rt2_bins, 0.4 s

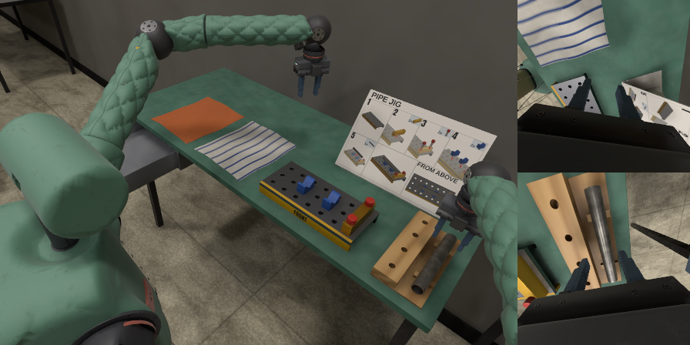R 884 -261 978, 0 0 -100, 27 -96 0, 54. L 861 348 1130, 0 0 -100, 96 -27 0, 46. Base. Camera 141 -471 1665, 42 64 -64, 85 -52 4

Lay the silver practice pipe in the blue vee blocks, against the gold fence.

0 127 127 90 128 128 125 130 128 128 128 128 128 128 149 128 128 128
